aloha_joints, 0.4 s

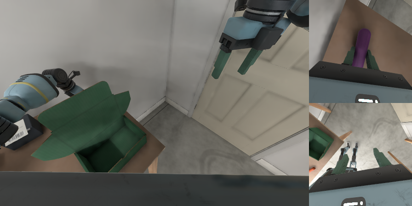R joints 118 41 -69 105 108 -115 55, 413 -204 366, 0 0 -100, 25 -97 0, 75. L joints 80 43 -64 50 80 -68 -28, 634 443 27, 27 -15 -95, -48 -88 0, 33. Torso joints 484. Base. Camera 135 1 544, 66 1 -75, 1 -100 0
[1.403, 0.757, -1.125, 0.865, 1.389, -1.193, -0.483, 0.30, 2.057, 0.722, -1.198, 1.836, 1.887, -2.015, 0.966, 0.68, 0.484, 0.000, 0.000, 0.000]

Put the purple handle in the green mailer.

[1.495, 0.849, -1.153, 1.043, 1.404, -1.295, -0.355, 0.22, 2.058, 0.722, -1.197, 1.837, 1.887, -2.015, 0.967, 0.68, 0.484, 0.000, 0.000, 0.000]
